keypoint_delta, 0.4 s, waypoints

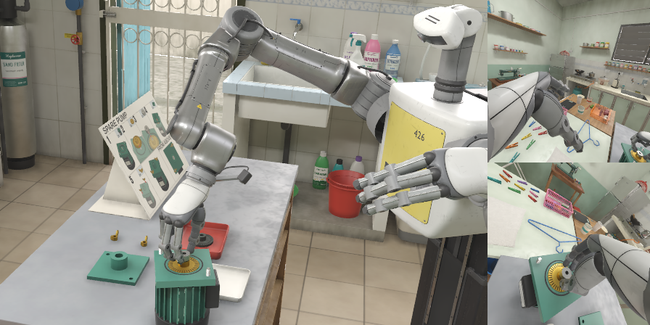R -83 642 1066, 0 100 1, -59 1 -81, 26, tips 15 29 134, 26 72 135, 7 72 135, -11 44 72. L 220 328 733, -67 62 40, 69 32 65, 104, tips 9 10 133, 25 -112 135, 7 -113 135, -11 -113 131. Base. Camera 818, 2 38 93, 100 -6 0

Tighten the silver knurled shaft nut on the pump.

R500500500498500495502499503t500502500i500499500m500498500r500500499 L500500500 B500500500
